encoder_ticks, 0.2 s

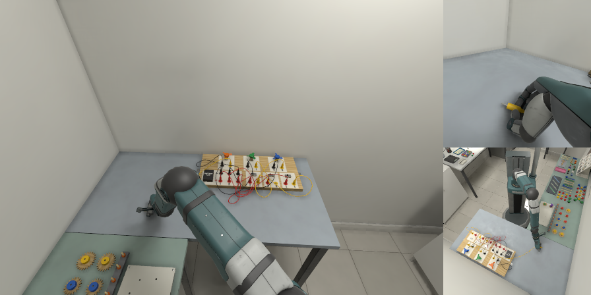R joints -19 71 83 -21 45, 692 260 -4, 13 50 -86, 97 -26 0, 2, tips 18 34 106, 19 57 108, 6 44 70. Torso joints 710. Base. Camera 19 141 873, 72 -29 -63, -37 -93 0
1826,2853,2995,1812,2562,2,18,34,106,19,57,108,6,44,70,710,0,0,2048

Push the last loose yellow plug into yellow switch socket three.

1826,2856,2994,1812,2562,0,19,41,103,20,51,105,6,44,68,710,0,0,2048
